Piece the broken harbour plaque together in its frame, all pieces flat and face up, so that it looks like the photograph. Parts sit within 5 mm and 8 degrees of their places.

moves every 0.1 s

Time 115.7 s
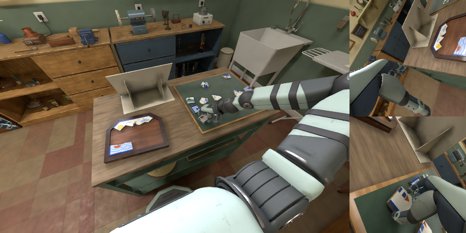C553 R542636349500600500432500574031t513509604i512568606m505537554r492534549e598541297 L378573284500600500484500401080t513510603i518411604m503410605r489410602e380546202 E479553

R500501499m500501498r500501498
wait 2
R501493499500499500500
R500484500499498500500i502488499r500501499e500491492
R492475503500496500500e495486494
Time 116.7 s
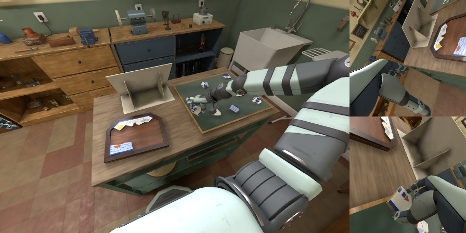C553 R531624354502600499420502560032t513509604i513568606m505538553r492536547e587533302 L378573284500600500484500401080t513510603i518411604m503410605r489410602e380547202 E479553

R443500512501474500500
R444500503500473499500
R444499496500473499500
R445500488500474500500
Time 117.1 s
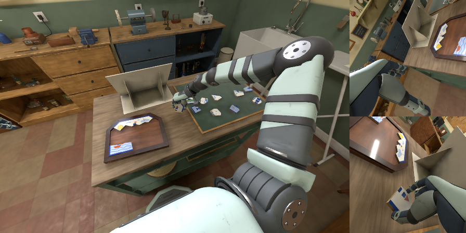C553 R503623358504600500402504519032t513509604i513568606m505538553r492536547e567533314 L378573284500600500484500401080t513510603i518411604m503410605r489410602e380546201 E479553

R447500481500474499500
R449500474500475499500
R453501469500476499500
R461505470500479499500
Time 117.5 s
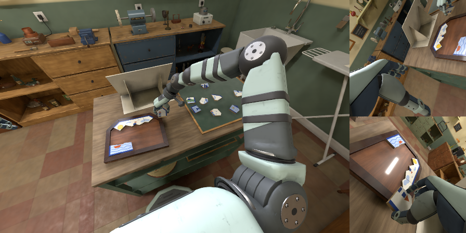C553 R480624347505600501402505480032t513509604i513568606m505538553r492536547e548534317 L378573284500600500484500401080t513510603i518411604m503410605r489410602e381546201 E479553

R469510474500484500500
R482514483500490500500
R492515492
R498510498500499500500
